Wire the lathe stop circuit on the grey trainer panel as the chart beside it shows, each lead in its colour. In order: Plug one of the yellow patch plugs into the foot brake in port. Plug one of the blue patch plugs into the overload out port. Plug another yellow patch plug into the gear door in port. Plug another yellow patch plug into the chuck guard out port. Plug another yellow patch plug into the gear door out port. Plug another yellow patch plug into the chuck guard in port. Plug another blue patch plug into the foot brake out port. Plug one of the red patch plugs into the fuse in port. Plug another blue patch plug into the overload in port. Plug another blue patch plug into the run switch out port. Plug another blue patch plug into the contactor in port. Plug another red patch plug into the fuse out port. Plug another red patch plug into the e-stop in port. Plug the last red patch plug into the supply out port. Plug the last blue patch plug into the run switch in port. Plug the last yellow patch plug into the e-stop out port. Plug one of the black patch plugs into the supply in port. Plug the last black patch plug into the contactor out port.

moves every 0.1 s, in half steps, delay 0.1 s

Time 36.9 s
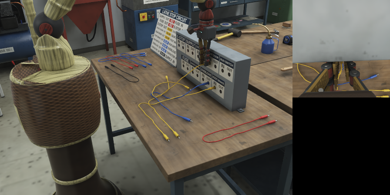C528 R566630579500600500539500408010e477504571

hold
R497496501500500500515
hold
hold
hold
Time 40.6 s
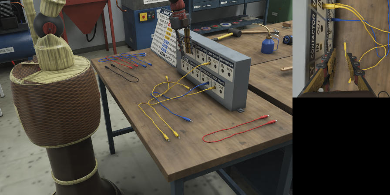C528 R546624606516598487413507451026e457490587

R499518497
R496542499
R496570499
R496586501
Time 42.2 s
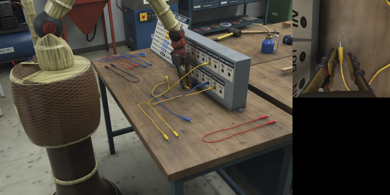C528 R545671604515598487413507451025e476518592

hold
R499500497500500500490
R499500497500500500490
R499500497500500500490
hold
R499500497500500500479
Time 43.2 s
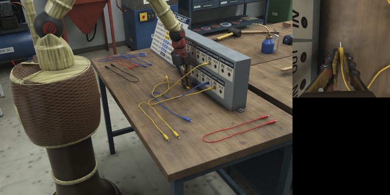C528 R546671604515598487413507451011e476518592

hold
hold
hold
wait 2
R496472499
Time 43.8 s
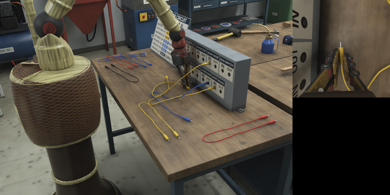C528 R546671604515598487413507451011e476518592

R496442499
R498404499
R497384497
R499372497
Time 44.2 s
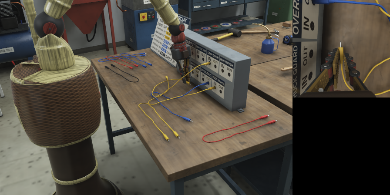C528 R546661604516598487413507450011e471510591

R499370497499494502500
R495372496499478502500
R490380492497462503500
R485410487497442503500
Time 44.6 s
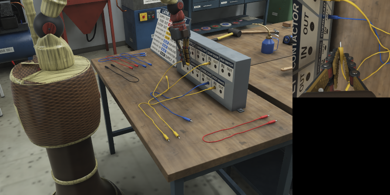C528 R545633603517598488417507444011e460494586

R482446486497428503500
R480478483497424503500
R480494483497422503500
R480504485497422503500
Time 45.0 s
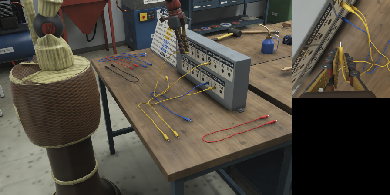C528 R541620601519598495454504411011e451485581

R478510484496422501500
R478540484496426499500
R480572485498434499500
R487600489498452499500
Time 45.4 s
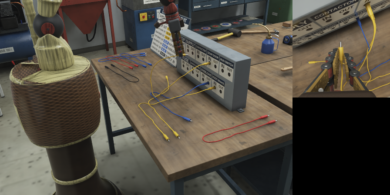C528 R537625598519598503510501401011e450484577

R499614496498470499500
R524606510498482499500
R549584522501490498500
R559552525501494498500
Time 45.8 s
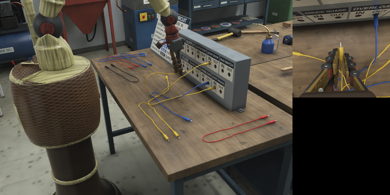C528 R538649597517598507536500407011e463497579

R550526521
R528504511
R505496504
R498494499
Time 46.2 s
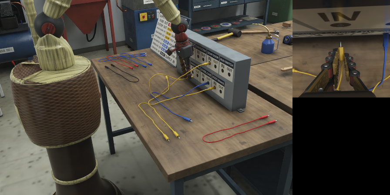C528 R548657602516598507539500408011e472506582

R498496499
hold
hold
hold
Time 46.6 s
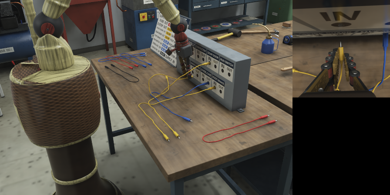C528 R548657602517598507539500408011e472507582

R506494502
R511492506501500498500
R513494506
R509498505
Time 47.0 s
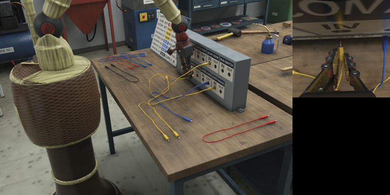C528 R550656603517598507539500408011e472507582

R509498505
R508496502
R508494502
R510494503501500498500
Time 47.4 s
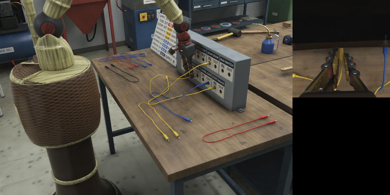C528 R552657604517598507539500408011e473508583

hold
R506494502
hold
hold
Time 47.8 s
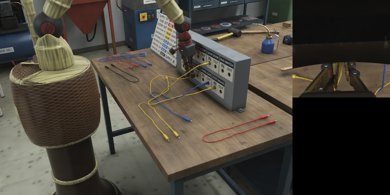C528 R553657604517598507538500408011e474509583

R509494505501500496500
R513492506
R518492508
R524492510502500494500
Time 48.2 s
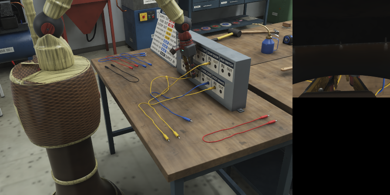C528 R554657604517598507538500408011e474509583

R522492509
hold
R510492503
R502494501501498496500
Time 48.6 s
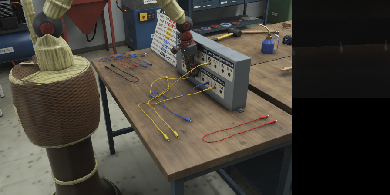C528 R555657605517598507538500408011e475510584

R498494499501500498500
R496494499
hold
R496494499
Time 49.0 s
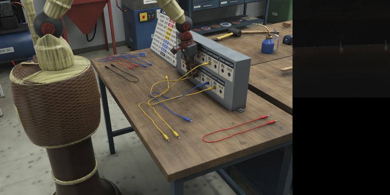C528 R555657605518598507538500408011e474510583

hold
hold
R498494499500498500515
R498496499
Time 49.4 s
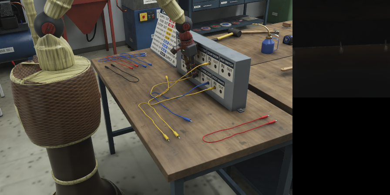C528 R555657605518598507538500408011e474509583

hold
hold
hold
hold
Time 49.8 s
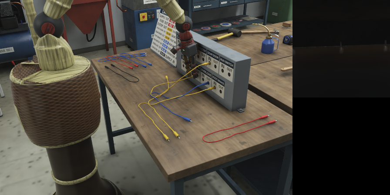C528 R555656605518598507539500408026e474509583

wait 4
R498496499
hold
hold
R497496501
hold
hold
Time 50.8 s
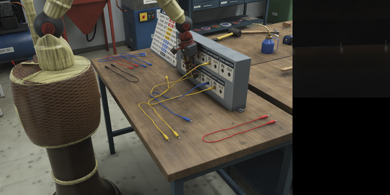C528 R555657605518598507539500408026e474509583

hold
R487474494
R471454486
R445442476
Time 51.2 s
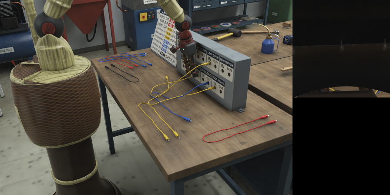C528 R553653604518598507539500408026e473508583

R423438471500498500500
R438414484499492502500
R462398507499482504500
R474414534498462508500
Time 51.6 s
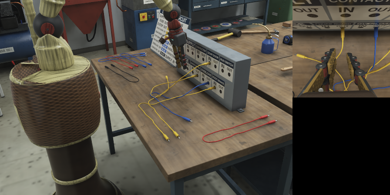C528 R540637601518598508543500410026e460494579

R471450556495444509500
R467502569492434510500
R463544574491428508500
R459564573491426508500
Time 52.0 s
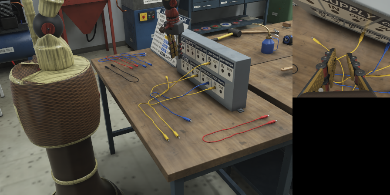C528 R534632613508599509577500436026e455489582

R460564571490426505500
R459562569491428503500
R460558565491434501500
R469546551494446500500
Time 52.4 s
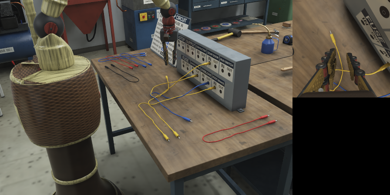C528 R525646629500600503599500486026e460498594

R480532536496460499500
R491514516500480500500
R495502503
hold
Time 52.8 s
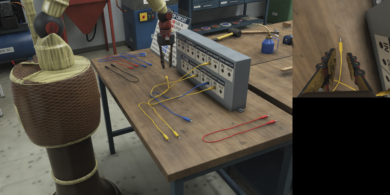C528 R522653636500600500599500510026e461503602

hold
R501496498500500500500
hold
R499506496
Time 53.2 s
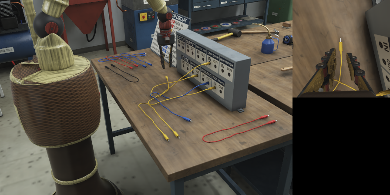C528 R522653636500600500599500510026e461503602

R497522489
R499542485
R499560485
R497564491499500497500
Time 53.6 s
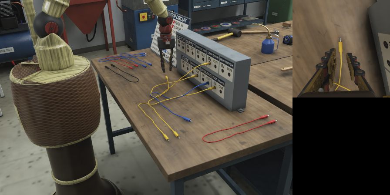C528 R522660634500600500599500510026e464507603

R497554503
R497536510501500498500
R497524503
R498512499
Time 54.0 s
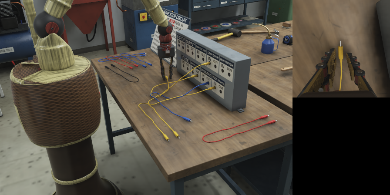C528 R522671635500600499599500510026e468515606

hold
hold
hold
R497502497500500500474
